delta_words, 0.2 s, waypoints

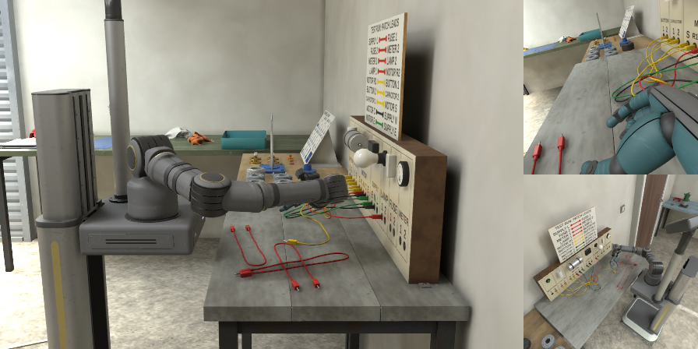R 70 393 1433, -77 53 35, 41 -1 91, 29, tips 13 11 104, 13 67 105, 5 36 62. Base. Camera 499, 0 21 98, 100 0 0

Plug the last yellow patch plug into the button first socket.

R away 1 tipaway 0 open 1t500499500i500501500m500500500 B501468500
